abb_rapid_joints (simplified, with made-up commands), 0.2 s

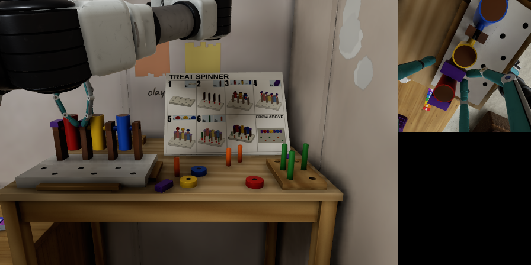R joints 111 36 -90 116 -74 92 78, 390 -45 140, -1 2 -100, -100 -5 1, 45, tips 0 -67 200, 10 4 200, -8 4 200. Torso joints 281. Camera -298 -439 287, 97 9 -24, 9 -100 -1
MoveAbsJ [110.8,36.0,-89.8,116.3,-74.2,91.9,78.0], v10, fine, tool0;
g_MoveTo 44.7;
Set_thumb [0.0,-66.5,199.6];
Set_index [10.1,3.6,199.7];
Set_middle [-8.1,3.6,199.6];
Set_torso [281.2];

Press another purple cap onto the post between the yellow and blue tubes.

g_MoveTo 39.4;
Set_thumb [0.0,-60.5,199.9];
Set_index [6.6,6.5,199.8];
Set_middle [-7.1,4.6,199.6];
